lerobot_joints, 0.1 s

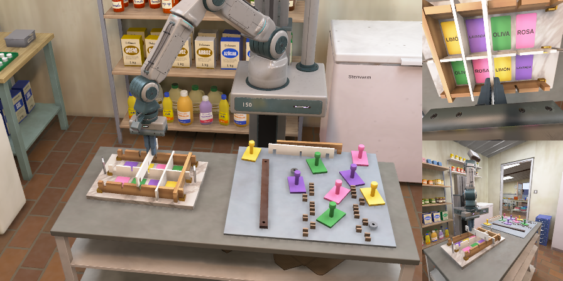R joints 37 45 -3 93 3 42 -39, 495 -350 93, 0 0 -100, -4 -100 0, 5. Torso joints 422. Base. Camera 1835 69 1009, -83 -14 -54, -14 99 -3
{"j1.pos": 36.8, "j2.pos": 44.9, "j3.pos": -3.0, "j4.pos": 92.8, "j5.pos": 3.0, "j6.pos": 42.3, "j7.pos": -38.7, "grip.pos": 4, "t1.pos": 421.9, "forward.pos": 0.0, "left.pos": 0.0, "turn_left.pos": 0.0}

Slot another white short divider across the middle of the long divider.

{"j1.pos": 36.8, "j2.pos": 45.1, "j3.pos": -2.9, "j4.pos": 92.9, "j5.pos": 3.0, "j6.pos": 42.1, "j7.pos": -38.7, "grip.pos": 0, "t1.pos": 421.9, "forward.pos": 0.0, "left.pos": 0.0, "turn_left.pos": 0.0}
